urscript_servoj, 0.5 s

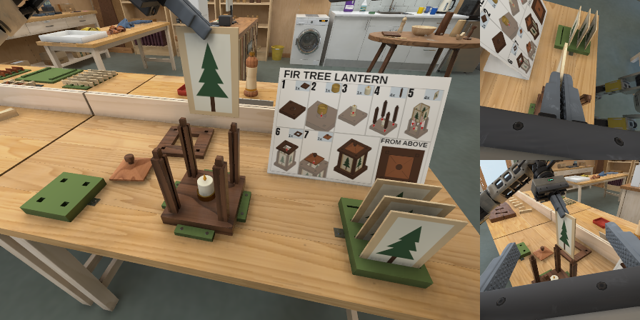R joints 70 41 -15 139 -105 76 25, 354 -80 454, 63 77 -11, 77 -61 19, 110. L joints 102 31 -66 58 -52 95 -53, 520 108 386, -7 -76 -64, -100 9 0, 3. Torso joints 405. Base. Camera 125 8 439, 77 8 -64, 10 -100 0
servoj([1.2303, 0.7106, -0.2538, 2.4305, -1.8343, 1.3187, 0.4338]) # right
rq_move(0) # right
servoj([1.7811, 0.5485, -1.1458, 1.0206, -0.9065, 1.6614, -0.9198]) # left
rq_move(248) # left
set_torso([0.405])
set_base([0.000, 0.000, 0.0000])

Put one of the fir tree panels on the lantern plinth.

servoj([1.2311, 0.7102, -0.2548, 2.4303, -1.8348, 1.3189, 0.4341]) # right
servoj([1.7422, 0.5605, -1.1498, 0.9671, -0.9234, 1.6814, -1.0030]) # left
rq_move(254) # left
set_base([0.000, 0.000, 0.0001])
